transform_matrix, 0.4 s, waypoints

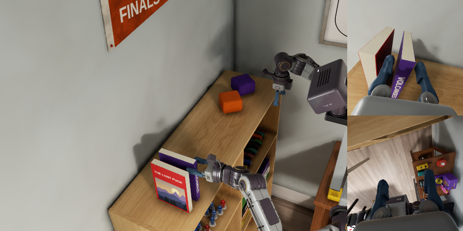R 417 -230 198, 0 0 -100, 0 -100 0, 72. L 562 269 193, 99 0 -15, 0 -100 -1, 42. Base. Camera 70 1048 1189, 45 -63 -63, -85 -51 -10
right matrix: 1.000 0.000 0.000 0.417 0.000 -1.000 0.000 -0.230 0.000 0.000 -1.000 0.198; gripper: 0.072
left matrix: 0.146 -0.004 0.989 0.562 -0.008 -1.000 -0.003 0.269 0.989 -0.007 -0.146 0.193; gripper: 0.042
base: 0.000 0.000 0.000

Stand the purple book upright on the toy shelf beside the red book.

left matrix: 0.146 -0.003 0.989 0.504 -0.008 -1.000 -0.002 0.268 0.989 -0.007 -0.146 0.199
